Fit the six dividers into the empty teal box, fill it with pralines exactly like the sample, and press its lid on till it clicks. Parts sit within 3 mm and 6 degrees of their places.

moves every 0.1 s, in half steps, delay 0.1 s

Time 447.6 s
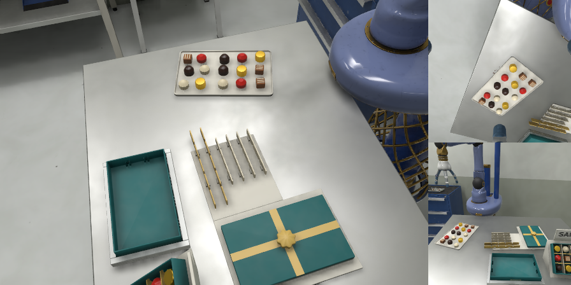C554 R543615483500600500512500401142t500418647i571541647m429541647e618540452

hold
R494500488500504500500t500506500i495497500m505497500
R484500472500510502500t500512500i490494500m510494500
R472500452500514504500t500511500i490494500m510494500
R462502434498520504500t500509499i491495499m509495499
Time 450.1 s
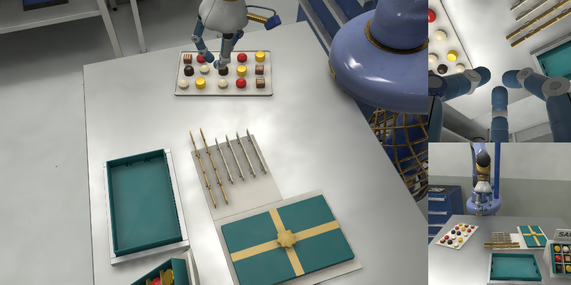C554 R494636394482598496428484433014t500481646i511507644m489507644e575549436

R456538424492524506500t500516491i481489487m519489487
R456540424494522506500t500497502i504503503m496503503
R454544424494522506500t500492505i510508506m490508506
R454546424492524506500
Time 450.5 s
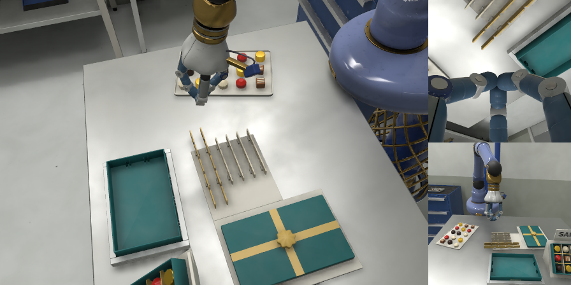C554 R485644377479598495417479447004t500487643i508503643m492503643e564557426

R456546424492524506500
R456548424492522506500
R456552424492522506500
R454552424492524506500
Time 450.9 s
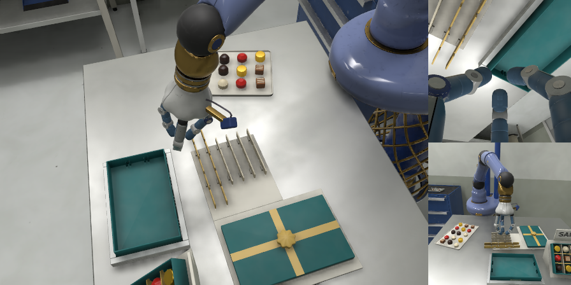C554 R476654360475597494410475464020t500482646i515509646m485509646e555571413

R460546434492520504500
R470536452494514504500
R482520474496508504500
R492506492
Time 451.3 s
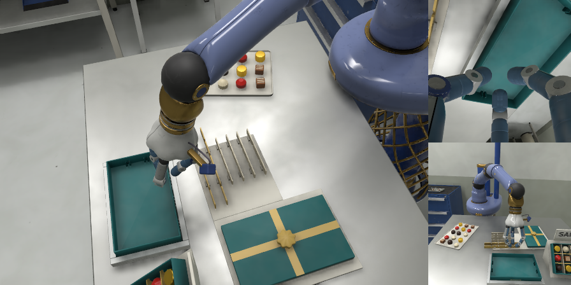C554 R469663347473596494407472478020t500482646i515509646m485509646e549589403

hold
hold
R500500500
hold
R500508500
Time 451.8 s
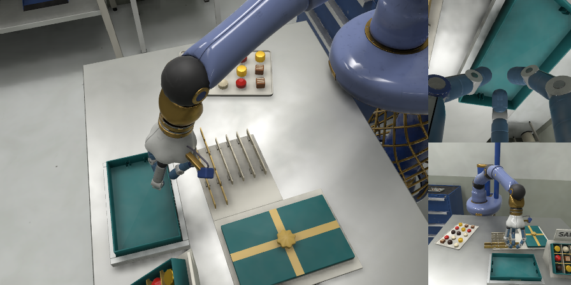C554 R468664347472596493407471478020t500482646i515509646m485509646e549591402

R500542500500498500500
R502572502
R502568500
R502548500
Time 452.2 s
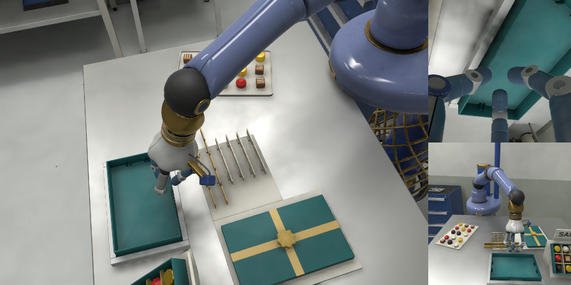C554 R468672347472596493407471477020t500482646i515509646m485509646e548593401

R502530500
R500518500
hold
hold
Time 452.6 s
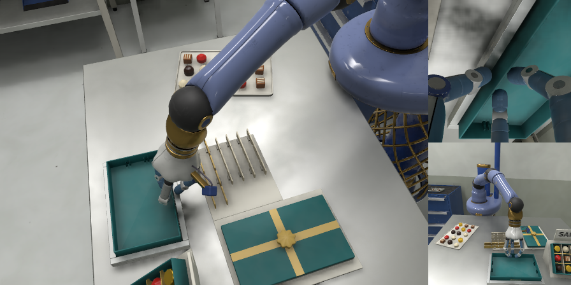C554 R468680347472596493407471477020t500482646i515509646m485509646e547596400

hold
Rt500504500i496497500m504497500
hold
Rt500504500i496497500m504497500
Rt500504500i495498500m505497500
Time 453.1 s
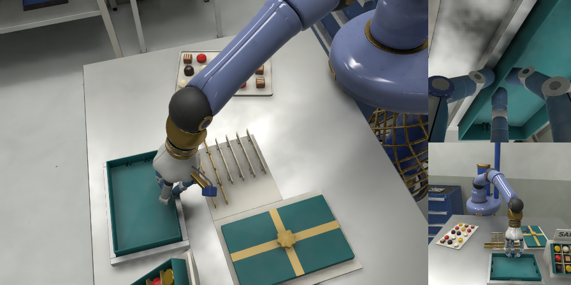C554 R468680347472596493407471477013t500485646i512507647m488507647e547596400

Rt500499500i495498500
Ri495497500m505497500
Ri495497500m505497500
Rm505497499
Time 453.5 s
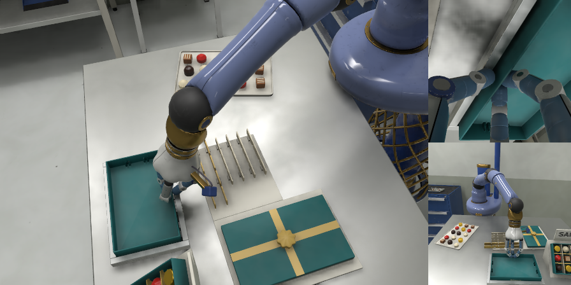C554 R468680347472596493407471477006t500485646i507505647m492504647e547596400

Rt500512495i486491490m515492490
Rt500523487i473485477m527485477
Rt500529482i467482467m533482467
Rm532482468
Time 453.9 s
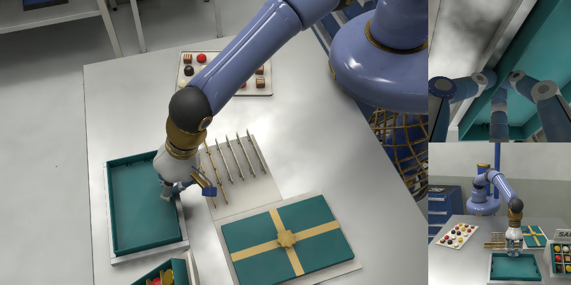C554 R468680347472596493407471477000t500489645i505502646m495502646e547596400

R500496502t500525483m532482469
R500490502t500525483
R500480500
R502470500
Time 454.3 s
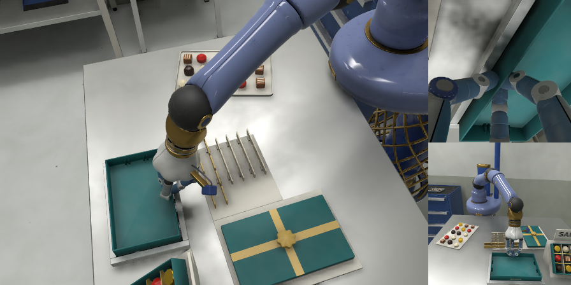C554 R468679347472596493407471477000t500490645i505503646m495503646e547596401

R514464506
R534464516
R558472528500498498500
R580482538
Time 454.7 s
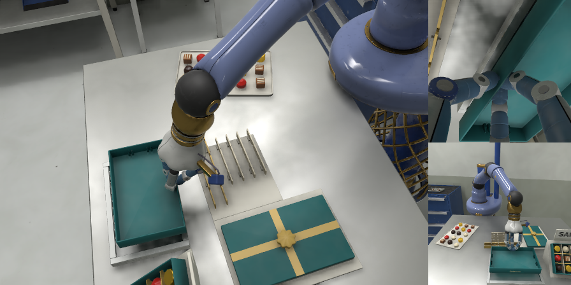C554 R473672349472596493407471477000t500490645i505503646m495503646e550587402

R592490544502500496500
R596494546
R596498546502500494500
R596500548502500494500
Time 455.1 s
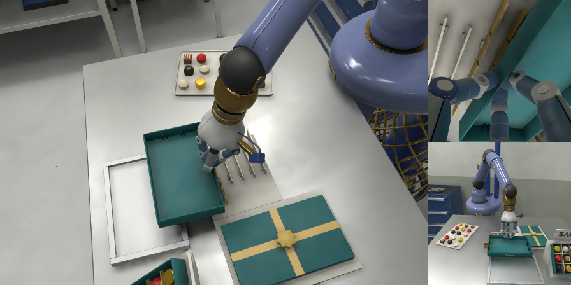C554 R493670359473596493407472477000t500490645i505503646m495503646e561569408

R596500548
R596500546502500496500
R594500546502502494500
R594500546502502494500
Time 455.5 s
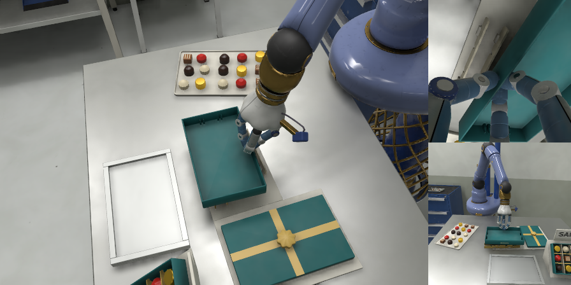C554 R514670369476597493406475477000t500490645i505503646m495503646e573557414

R594500544502500494500
R594500546
R594500546502500496500
R594500546502500494500
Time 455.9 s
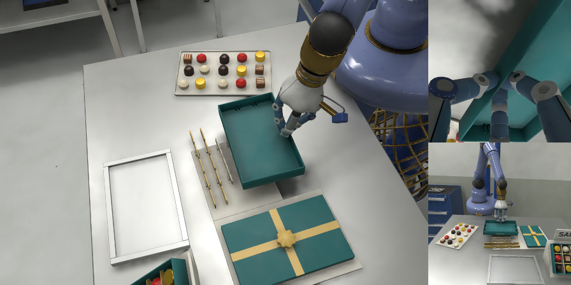C554 R534670380478597494405477477000t500490645i505503646m495503646e585549421

R588500542504500494500
R578500538
R562508528502500496500
R542520518
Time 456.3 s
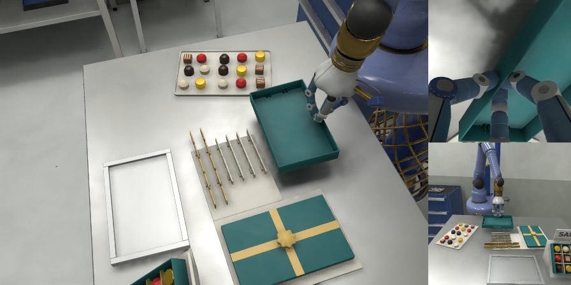C554 R552670389480598495405480476000t500490645i505503646m495503646e595544429

R522534510
R508544504
R502542500500500498500
R500534500
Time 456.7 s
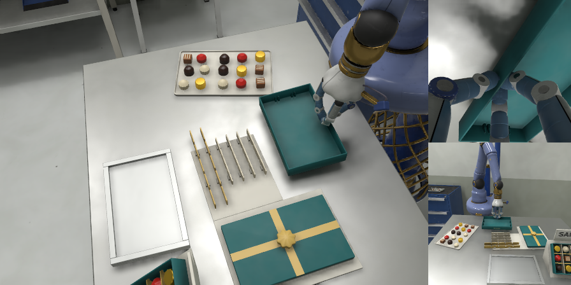C554 R557678391482598496405481476000t500490645i505503646m495503646e594545426

R500524500
R500514500i468482469
R500506500
hold
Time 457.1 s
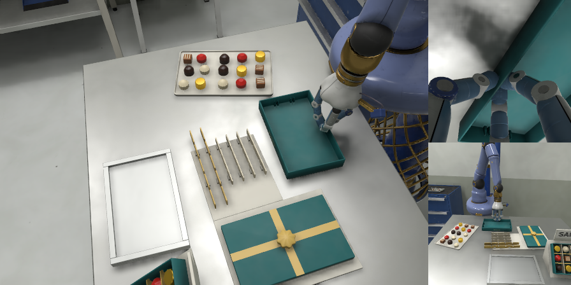C554 R557683391482598496405482476000t500490645i505503646m495502646e591548420

hold
R500502500t500518489i476486480m524486480
Rt500505497i492496495m508496495
Rt500499500i501500500m499500500
Rt500499500i501500500m499500500
Rt500499500i501500500m499500500
Rt500498500i501500499m499500499
Rt500497500i502501499m498501499
Rt500497500
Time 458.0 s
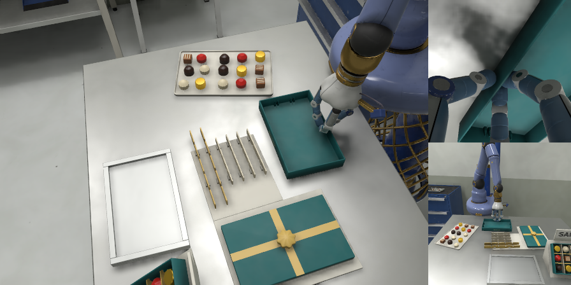C554 R557683390482598496405482476005t500486645i507505646m492504646e591548420

hold
Rt500501500i503501500m497501500
R500496500t500501501i504502501m496502501
R500484500i504502501m496502501
R500472502
